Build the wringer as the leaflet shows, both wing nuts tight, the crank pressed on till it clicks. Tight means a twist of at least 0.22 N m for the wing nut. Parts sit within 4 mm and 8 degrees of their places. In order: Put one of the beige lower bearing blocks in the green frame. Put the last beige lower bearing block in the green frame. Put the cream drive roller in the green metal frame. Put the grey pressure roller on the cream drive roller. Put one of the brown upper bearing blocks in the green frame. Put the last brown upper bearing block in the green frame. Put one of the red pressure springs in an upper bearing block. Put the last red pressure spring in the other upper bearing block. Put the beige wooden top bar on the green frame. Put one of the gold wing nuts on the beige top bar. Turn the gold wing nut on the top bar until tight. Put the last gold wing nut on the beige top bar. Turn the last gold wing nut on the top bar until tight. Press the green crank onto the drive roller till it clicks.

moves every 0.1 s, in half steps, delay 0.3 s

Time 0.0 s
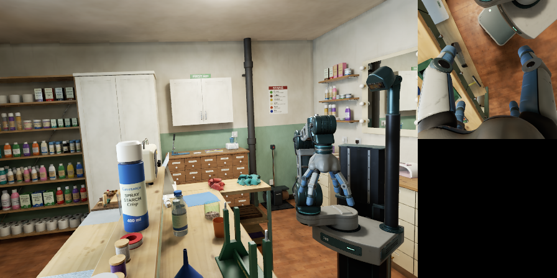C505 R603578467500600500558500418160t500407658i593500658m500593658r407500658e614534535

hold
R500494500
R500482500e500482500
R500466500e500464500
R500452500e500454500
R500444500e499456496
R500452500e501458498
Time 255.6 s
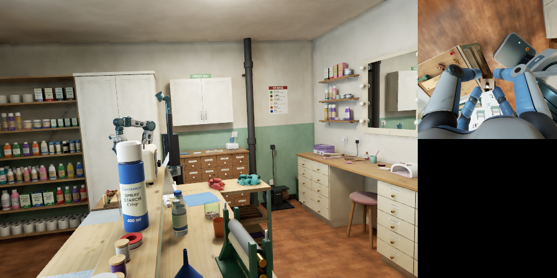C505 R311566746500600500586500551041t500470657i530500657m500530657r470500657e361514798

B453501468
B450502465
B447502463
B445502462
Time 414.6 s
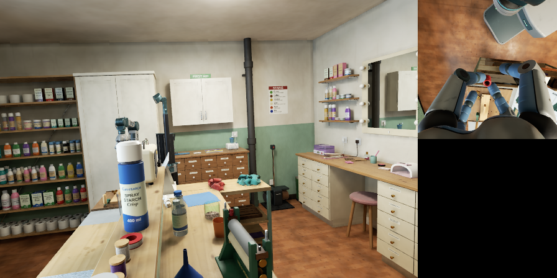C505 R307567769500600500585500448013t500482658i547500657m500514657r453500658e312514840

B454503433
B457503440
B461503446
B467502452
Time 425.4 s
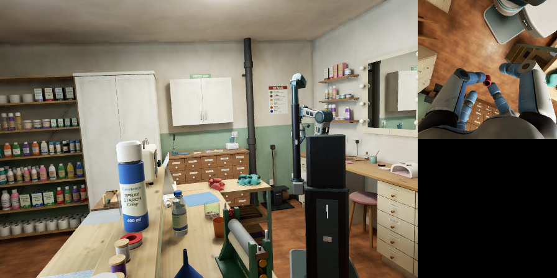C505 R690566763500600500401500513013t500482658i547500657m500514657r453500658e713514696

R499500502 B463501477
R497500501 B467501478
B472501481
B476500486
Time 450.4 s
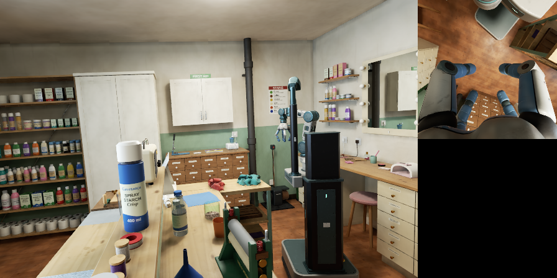C505 R670566813500600500401500516072t500455657i546500657m500545658r455500658e711514756

B569505559
B570505560
B572505562
B573505563
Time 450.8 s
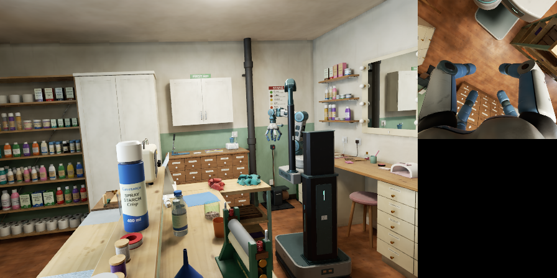C505 R650566836500600500400500498072t500455657i546500657m500545658r455500658e701514787

B574505564
B574505565
B575505564
B575505565
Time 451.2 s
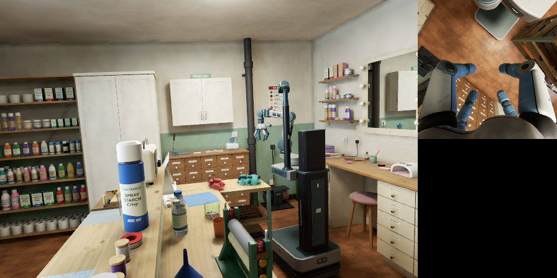C505 R625566856500600500402500478072t500455657i546500657m500545658r455500658e684514817

B576505565
B576505565
B576505565
B575505565
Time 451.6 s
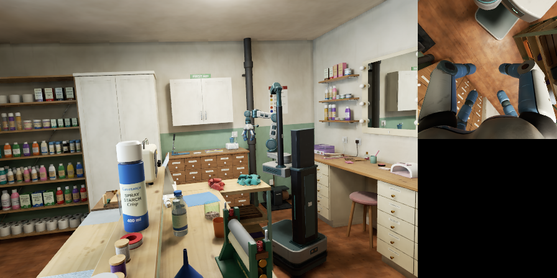C505 R594566871500600500409500459072t500455657i546500657m500545658r455500658e660514845

B575505564
B575505564
B574504564
B573504563
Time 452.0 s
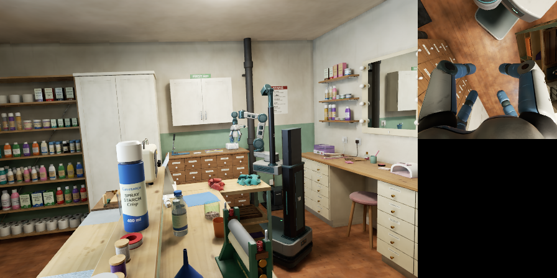C505 R561566879500600500420500440072t500455657i546500657m500545658r455500658e631514868

B573504563
B572504562
B571504561
B569504561
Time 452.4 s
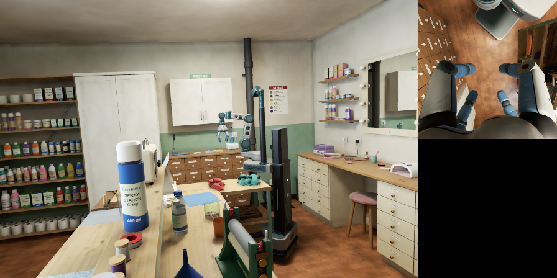C505 R527566880500600500434500425072t500455657i546500657m500545658r455500658e598514884

B568504560
B566503557
B565503556
B563503556
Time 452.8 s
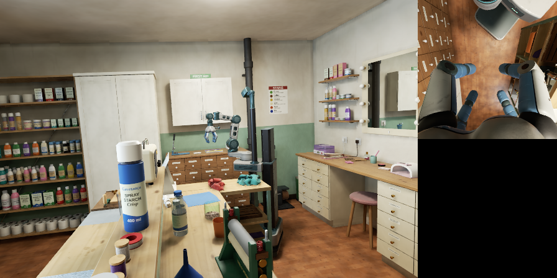C505 R495566875500600500450500414072t500455657i546500657m500545658r455500658e564514893

B561503555
B559503552
B557503550
B555502548
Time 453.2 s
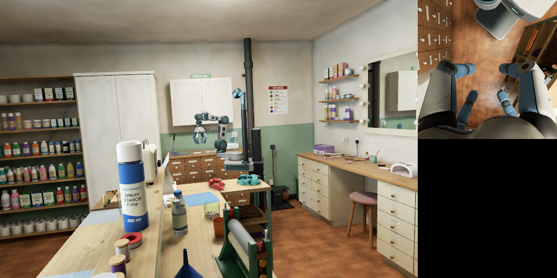C505 R468566865500600500466500406072t500455657i546500657m500545658r455500658e532514895

B552502545
B550502544
B547502542
B544502539
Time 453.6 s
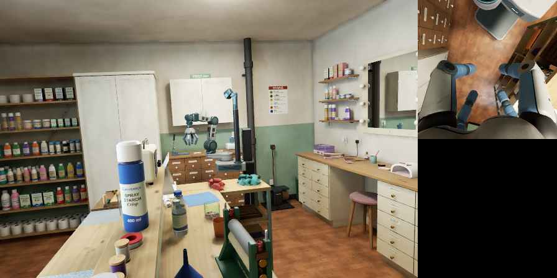C505 R445566852500600500481500402072t500455657i546500657m500545658r455500658e504514892

B542502537
B539501534
B536501531
B533501529
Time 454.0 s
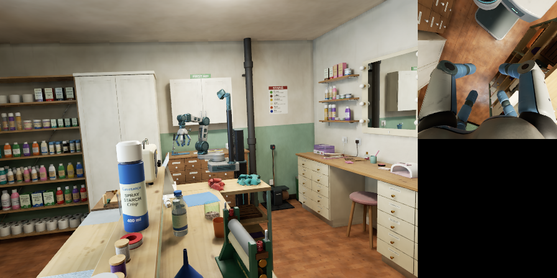C505 R428566838500600500494500400072t500455657i546500657m500545658r455500658e482514886

B530501527
B527501523
B524501520
B521501516
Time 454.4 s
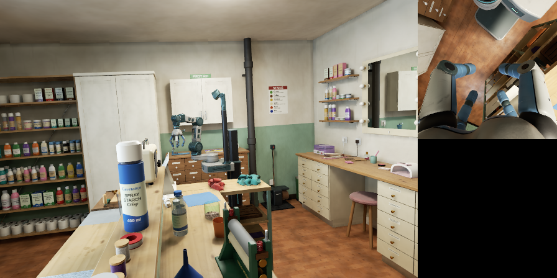C505 R417566827500600500504500400072t500455657i546500657m500545658r455500658e465514879

R499500502 B517500514
B514500512
B511500510
B507500508
